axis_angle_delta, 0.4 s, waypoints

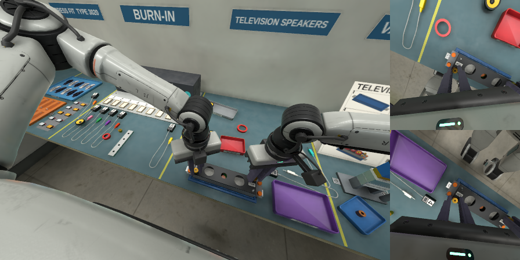R 379 -116 60, 0 0 -100, -40 92 0, 23. L 343 85 60, 0 0 -100, 56 -83 0, 17. Base. Camera 145 24 497, 64 21 -74, 31 -95 0

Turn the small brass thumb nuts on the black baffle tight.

right position: 0.0 0.0 -0.1; rotation: 0.04 0.12 -0.99 0.1; gripper: 1.4
left position: 0.0 0.0 0.0; rotation: 0.00 -0.01 -1.00 1.0; gripper: 1.2
base: 0.0 0.0 0.0
